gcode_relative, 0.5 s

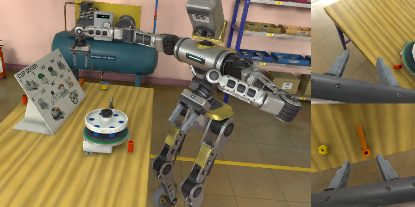R 329 -695 144, 0 1 -100, 70 -72 -1, 58. L 479 260 242, 67 -6 -74, -9 -100 0, 60. Base. Camera 1194 853 761, -63 -64 -44, -74 67 9

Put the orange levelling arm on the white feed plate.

T1 G91 G1 X-10.9 Y-16.7 Z-60.9 A-0.2 B-0.1 C2.5 S57.6
